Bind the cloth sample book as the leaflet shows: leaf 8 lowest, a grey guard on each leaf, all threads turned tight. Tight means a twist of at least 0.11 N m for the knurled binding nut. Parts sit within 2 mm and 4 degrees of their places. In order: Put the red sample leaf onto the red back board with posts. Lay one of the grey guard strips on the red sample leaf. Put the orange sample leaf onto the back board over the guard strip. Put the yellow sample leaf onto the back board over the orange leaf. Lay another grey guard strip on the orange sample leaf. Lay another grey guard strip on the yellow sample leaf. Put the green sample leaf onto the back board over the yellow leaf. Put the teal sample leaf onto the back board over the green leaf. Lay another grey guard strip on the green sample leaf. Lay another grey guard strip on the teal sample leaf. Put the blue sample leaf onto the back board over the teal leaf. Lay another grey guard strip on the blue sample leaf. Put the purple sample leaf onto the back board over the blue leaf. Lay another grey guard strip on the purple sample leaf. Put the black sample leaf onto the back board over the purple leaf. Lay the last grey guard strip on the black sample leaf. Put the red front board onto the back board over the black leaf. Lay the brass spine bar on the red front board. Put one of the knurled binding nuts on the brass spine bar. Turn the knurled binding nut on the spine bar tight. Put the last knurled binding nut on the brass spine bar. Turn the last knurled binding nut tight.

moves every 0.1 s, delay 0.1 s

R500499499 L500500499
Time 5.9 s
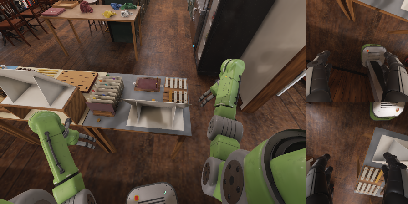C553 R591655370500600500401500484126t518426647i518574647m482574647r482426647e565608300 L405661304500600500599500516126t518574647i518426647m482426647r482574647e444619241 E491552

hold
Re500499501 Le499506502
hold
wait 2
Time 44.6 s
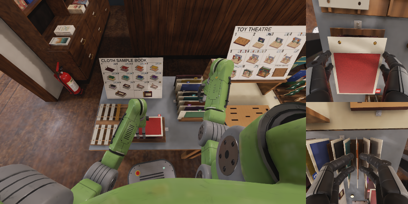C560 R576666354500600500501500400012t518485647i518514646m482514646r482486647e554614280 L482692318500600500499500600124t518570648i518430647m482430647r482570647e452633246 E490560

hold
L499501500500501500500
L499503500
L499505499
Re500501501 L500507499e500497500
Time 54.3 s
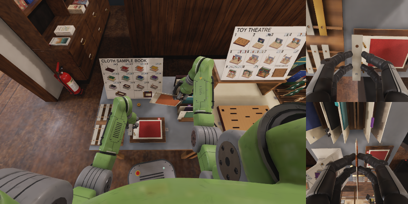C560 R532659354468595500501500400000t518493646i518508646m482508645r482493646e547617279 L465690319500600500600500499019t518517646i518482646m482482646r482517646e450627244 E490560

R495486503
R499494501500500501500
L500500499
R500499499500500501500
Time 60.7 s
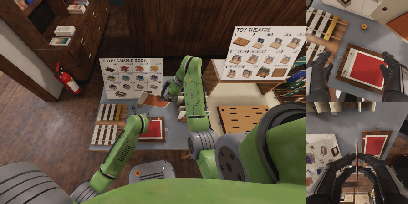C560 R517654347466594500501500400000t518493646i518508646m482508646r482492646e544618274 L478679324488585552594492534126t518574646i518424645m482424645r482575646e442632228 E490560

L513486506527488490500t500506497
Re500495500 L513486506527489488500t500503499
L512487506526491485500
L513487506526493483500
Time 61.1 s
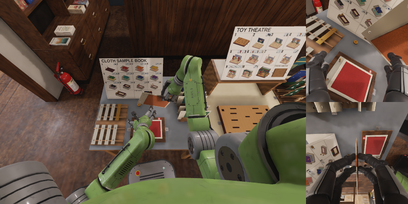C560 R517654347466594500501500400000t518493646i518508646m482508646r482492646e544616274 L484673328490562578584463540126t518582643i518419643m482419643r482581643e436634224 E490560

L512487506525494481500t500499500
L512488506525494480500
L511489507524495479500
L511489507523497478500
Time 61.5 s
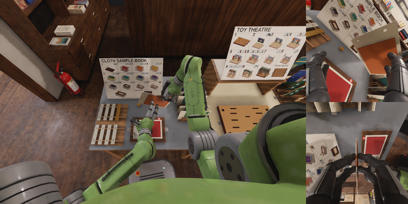C560 R517653347466594500501500400000t518493646i518508646m482508646r482492646e544616274 L489667331496534594566430528126t518581643i518419643m482419643r482581643e433637224 E490560

L511489506522498477500
L511489506521498477500
L509490505518499481500
L507493503513499486500
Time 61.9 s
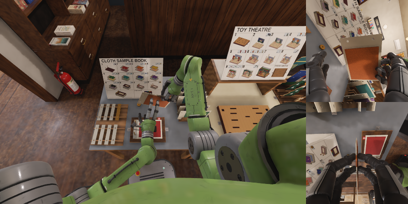C560 R517654347466594500501500400000t518493646i518508646m482508646r482492646e544616274 L494662335500506600540409506126t518581643i518419643m482419643r482581642e434640226 E490560

R500499499 L504496501507499493500
L501498500503500497500
hold
hold
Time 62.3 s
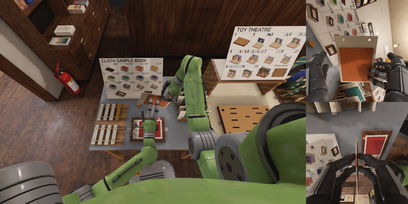C560 R517653347466594500501500400000t518493646i518508646m482508646r482492646e544616274 L494661335500500600534406500126t518581643i518419643m482419643r482581643e436641227 E490560

L500499504
L500500511
L499500519
L499500523500500499500
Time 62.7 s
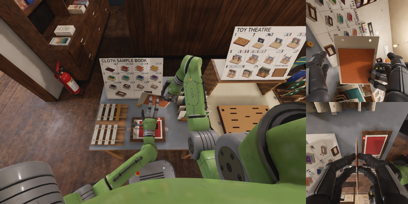C560 R517653347466594500501500400000t518493646i518508646m482508646r482492646e544616274 L494661340500500600534406500126t518581643i518419643m482419643r482581643e438641228 E490560

L500500521
L500500515500501499500
L500500507
hold
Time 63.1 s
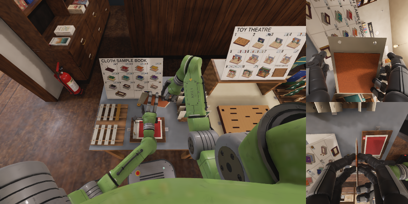C560 R517654347466594500501500400000t518493646i518508646m482508646r482492646e544616273 L494661346501500600532405500126t518581643i518419643m482419643r482581643e442642230 E490560

hold
hold
Lt500497502i500503502m500503502r500498502
Lt500492504i500508504m500508504r500493504
Lt500488504i500512504m500512504r500488504
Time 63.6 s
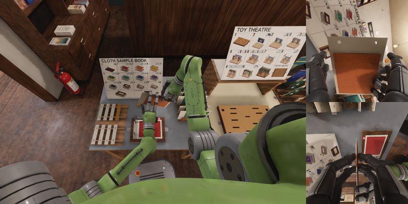C560 R517653347466594500501500400000t518493646i518508646m482508646r482492646e544616274 L494661347501500600532405500126t518579644i518421644m482420644r482580643e442642230 E490560

Lt500498501i500505502m500505502r500494502
L499499499t500490503i500518505m500518505r500482505
Lt500479505i500534506m500533506r500467506
Lt500471505i500545505m500545505r500455505
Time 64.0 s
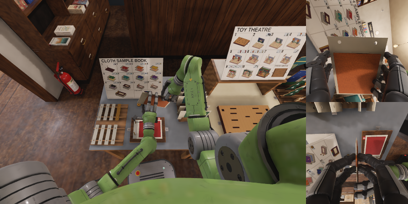C560 R517653347466594500501500400000t518493646i518508646m482508646r482492646e544616274 L494661347501500600533405500126t518571647i518430647m482429647r482571647e442642230 E490560

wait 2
R500499499t500507496i500489495m500492496r500509496 L500499499
Rt500499500i500499500m500500501r500501500 L500498499
R500498499i500501500m500501500r500499500
Rt500499500i500501500m500502500r500499500
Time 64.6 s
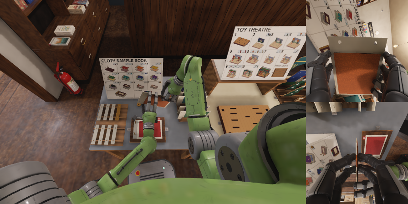C560 R517653347466594500501500400002t518491646i518509647m482509647r482491647e544616274 L494661347501500600533405500124t518570648i518430647m482430647r482570647e442642230 E490560

Rt500498499i500502499m500502499r500498499
R500498499t500498500i500502500m500502500r500498500
R503490499t500497500i500503500m500503500r500497500 L500501499
R508481500500500499500m500502500r500497500 L499503499
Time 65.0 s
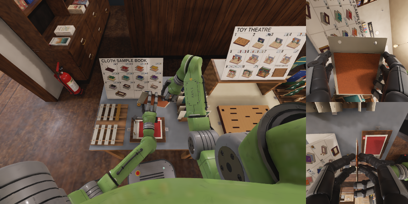C560 R518652347466594500501500400007t518489646i518512646m482512646r482489647e544615274 L494661347501500600533405500124t518570648i518430647m482430647r482570647e442642230 E490560

R517479506501500498500m500502500r500497500 L497506497497499500500
R524485514501500496500t500498501 L496508494492498499500
R530498524502501493500 L495509489484497497500
R534510531502501490500 L493510485476496495500
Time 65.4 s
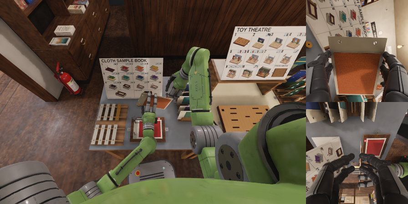C560 R527646353471596501500502400011t518487646i518514647m482513646r482486647e546610279 L493664345498511599531406511124t518570648i518430648m482430647r482570647e441641229 E490560

R536516534503500489500m500501500 L493510483471495495500
R536517535503500490500 L494511482469495495500
R536517535504501490500 L495511482469495494500
R536517535504501489500 L494511482469495494500
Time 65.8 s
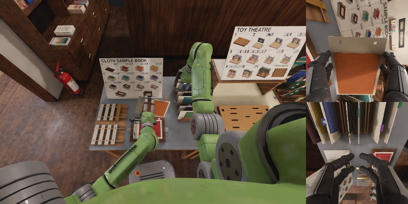C560 R542654368484599504501504400011t518486647i518514647m482514646r482486647e548610290 L490670337494551586522417551124t518570648i518430648m482430647r482570647e440638228 E490560

R536517534504501489500 L494510483469495495500
R536516534504501490500 L493511483468495495500
R537516535503501492500 L493513484469495495500
R538514535503500494500 L492516485471494495500
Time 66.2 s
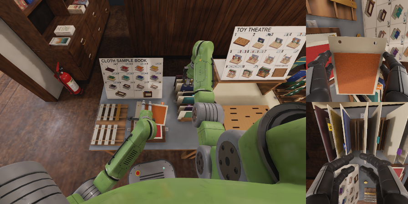C560 R557661382497600507501507400012t518486647i518514647m482514646r482486647e551609302 L487676330494583556513445582124t518570648i518430648m482430647r482570647e446635233 E490560

R539513535 L493518486473494496500
R538512533 L492520487474495496500
R531509527 L493521487475495496500
R523506519 L492521487476495496500
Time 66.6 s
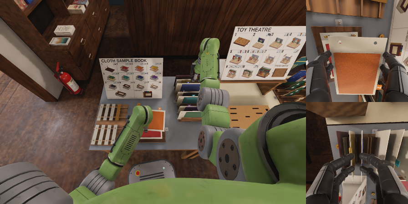C560 R573666395499600507501507400012t518486647i518514647m482514646r482486647e558603314 L485685323497597522505478597124t518570648i518430648m482430647r482570647e451633241 E490560

R512502510 L493516489480496496500
L494511492485497497500
L496506495492498499500
hold
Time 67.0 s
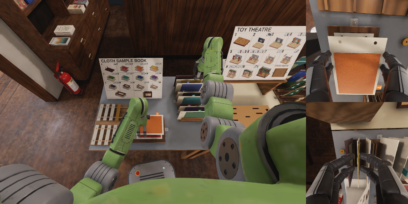C560 R576667398500600509501509400012t518486647i518514647m482514646r482486647e559602317 L483690319500600500500500600124t518570648i518430648m482430647r482570647e453632247 E490560

hold
L500499499
hold
L498500498
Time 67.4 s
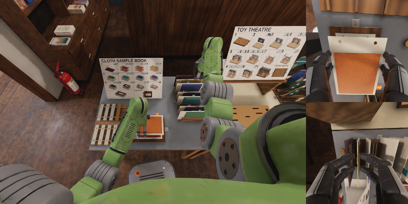C560 R576667398500600509501509400012t518486647i518514647m482514646r482486647e559602317 L483690319500600500500500600124t518570648i518430648m482430647r482570647e453632248 E490560

L497501496
L497503495
L497505494500500501500
L498507496
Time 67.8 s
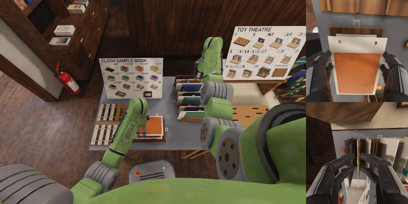C560 R576667398500600509501509400012t518486647i518514647m482514646r482486647e559602317 L482692318499600500500500600124t518570648i518430648m482430647r482570647e453633246 E490560

L499508498
L499508499
L499506499
Le499496499
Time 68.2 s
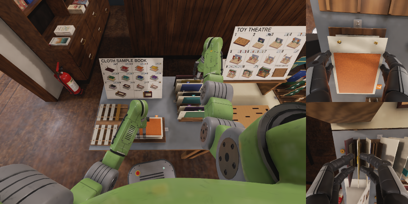C560 R576667398500600509501509400012t518486647i518514647m482514646r482486647e559602317 L482695318499600500500500600124t518570647i518430648m482430647r482570647e452633246 E490560

L499501499
hold
hold
L499498499
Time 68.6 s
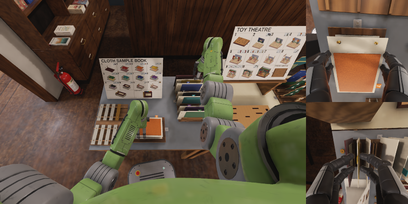C560 R576667398500600509501509400012t518486647i518514647m482514646r482486647e559602317 L482695318499600500500500600124t518570647i518430648m482430647r482570647e452633247 E490560

L499496499
L499496499
L499496499501500499500
L499496498501500498500
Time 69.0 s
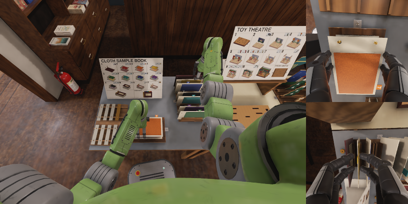C560 R576667398500600509501509400012t518486647i518514647m482514646r482486647e559602317 L482694318499600500500500600124t518570647i518430648m482430647r482570647e452633246 E490560

L499497498500500497500
L499500499500500497500
L499502499
L499504499500500499500
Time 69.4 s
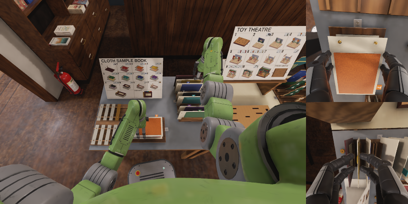C560 R576667398500600509501509400012t518486647i518514647m482514646r482486647e559602317 L482694317502600501500499600124t518570647i518430648m482430647r482570647e452633245 E490560

L499503499
L499502499
hold
hold
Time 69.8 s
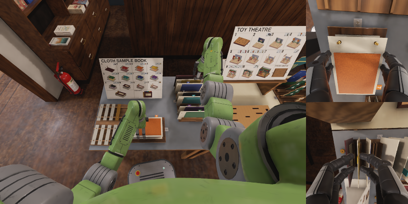C560 R576667398500600509501509400012t518486647i518514647m482514646r482486647e559602317 L482695317503600501500500600124t518570647i518430648m482430647r482570647e452633245 E490560

hold
L500504499
L500510499
L499515499
L499516499
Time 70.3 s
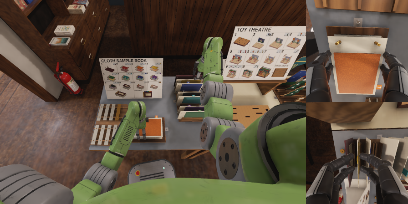C560 R576667398500600509501509400012t518486647i518514647m482514646r482486647e559602317 L482699318502600500500500600124t518570647i518430648m482430647r482570647e452634245 E490560

L499513498
L500508499
L499504499
hold
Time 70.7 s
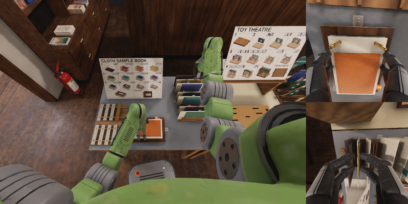C560 R576667398500600509501509400012t518486647i518514647m482514646r482486647e559602317 L482703318503600500500500600124t518570648i518430648m482430647r482570647e452635246 E490560

hold
L499500499t500480504i500532505m500533505r500467505
L499499499t500493502i500511503m500511503r500489503
Lt500501500i500499500m500499500r500501500
Lt500501500i500499500m500499500r500501500
L500498499t500501500i500498500m500499500r500501500
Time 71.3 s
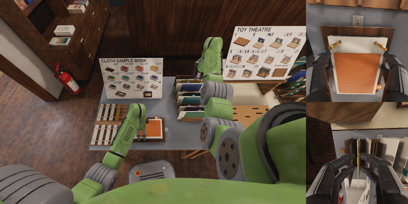C560 R576667398500600509501509400012t518486647i518514647m482514646r482486647e559602317 L482703317503600500500500600126t518572647i518428647m482428647r482572647e452635245 E490560

L500494499t500502500i500498500m500498500r500502500
L500481499t500506498i500495498m500494498r500505498
L499469499t500507496i500494496m500493496r500507496
L499475499
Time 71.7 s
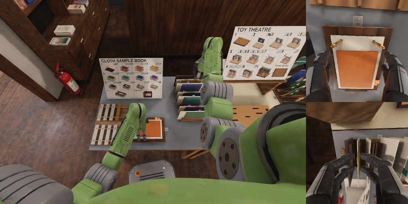C560 R576667398500600509501509400012t518486647i518514647m482514646r482486647e559602317 L482698317503600501500499600126t518577646i518425646m482424646r482575646e452634245 E490560

L499489498i500496498
Lm500498499r500502499
hold
hold
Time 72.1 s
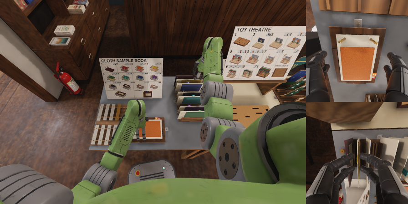C560 R576667398500600509501509400012t518486647i518514647m482514646r482486647e559602317 L482693317503600501500499600126t518580643i518420643m482420643r482580643e452633245 E490560

hold
L499500499
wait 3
L498492499500506500500t500493504i500508503m500506503r500495503
L496486499500513500500t500487504i500513503m500511504r500490504
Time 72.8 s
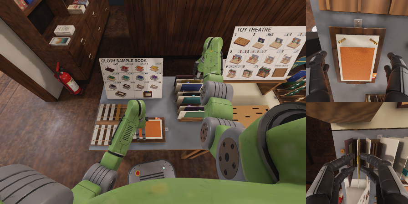C560 R576667398500600509501509400012t518486647i518514647m482514646r482486647e559602317 L482692317503600500502500600126t518579644i518421644m482421644r482580643e452633245 E490560

L488484497501522500500t500488503i500513503m500512503r500489503
L480488495501528500500i500510501m500510502r500490502
L473493493500531501500i500510500m500511500r500489500
L470497493500532501500i500512500m500512500r500488500
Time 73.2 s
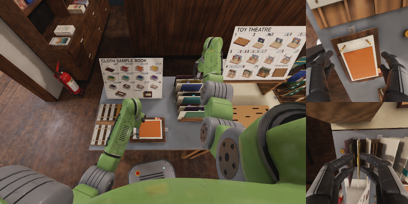C560 R576667398500600509501509400012t518486647i518514647m482514646r482486647e559602317 L475687316503600500538499593114t518567647i518437647m482435647r482566647e450630242 E490560

L468500493500532501500t500496500i500511500m500511500r500489500
L468500493500532501500t500491500i500512500m500511500r500488500
L468500493500532501500t500490500i500512500m500511500r500488500
L468501493501532501500t500490500i500512500m500511500r500488500
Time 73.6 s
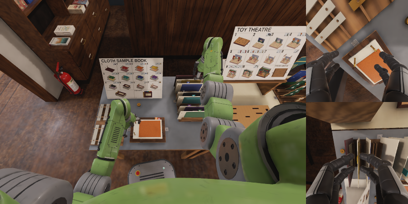C560 R576667398500600509501509400012t518486647i518514647m482514646r482486647e560602317 L462687314502600499575499566091t518558647i518451647m482449647r482551647e449628238 E490560

L465507492501532501500t500491500i500512500m500511500r500488500
L463513492501532501500t500491500i500512500m500512500r500488500
L460520491500532501500t500491500i500512500m500512500r500488500
L460524491501531502500t500490500i500512500m500512500r500488500
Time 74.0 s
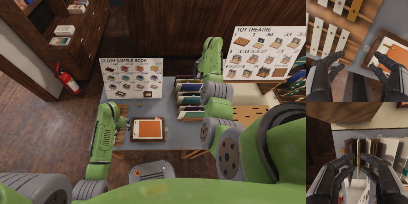C560 R576667398500600509501509400012t518486647i518514647m482514646r482486647e560602317 L447692311502600500596499527066t518547647i518466647m482463647r482536647e448628234 E490560

L466522492501526502500t500490500i500512500m500512500r500488500
L475516494501519501500t500490500i500505500m500511500r500490500
L487508497500511501500t500488500i500505500m500506500r500495500
L496503498t500488500m500504500r500496500
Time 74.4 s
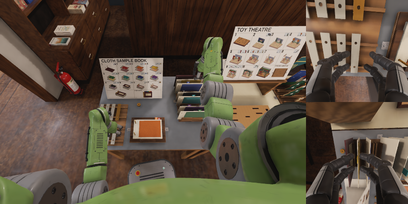C560 R576667398500600509501509400012t518486647i518514647m482514646r482486647e560602317 L437699309501600500600499499043t518534647i518475647m482476647r482524647e449628233 E490560

L499500499t500497499m500503499
Lt500493498i500512497m500512497r500487497
R499500499 Lt500496500i500501500m500501500r500499500
R500504499 L500503500t500494499i500507498m500506498r500493498
